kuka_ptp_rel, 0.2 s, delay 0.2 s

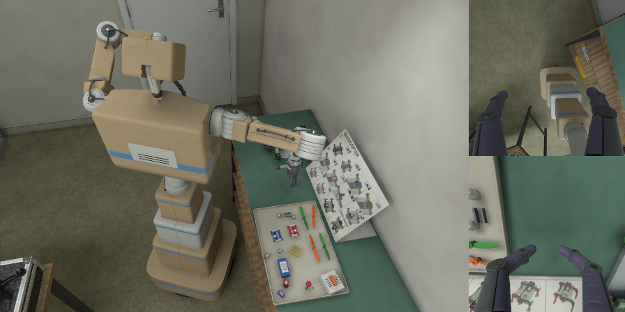R joints 69 106 -106 120 -55 -13 77, 131 -534 68, 0 -1 -100, 92 39 0, 34, tips 0 -26 146, 0 25 147. L joints 125 12 -117 100 -65 30 -94, 383 144 280, 0 0 -100, 0 -100 0, 126, tips 0 75 146, 0 -74 147. Torso joints 616. Base. Camera -814 -511 1293, 64 17 -75, 25 -97 -1

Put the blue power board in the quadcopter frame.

R: PTP_REL {A1 -0.35, A2 7.09, A3 -6.30, A4 1.26, A5 5.95, A6 -0.77, A7 6.05}
R: GRIP(34.1)
L: PTP_REL {A1 -0.06, A2 -0.04, A3 -0.04, A4 -0.08, A5 0.02, A6 -0.02, A7 -0.04}
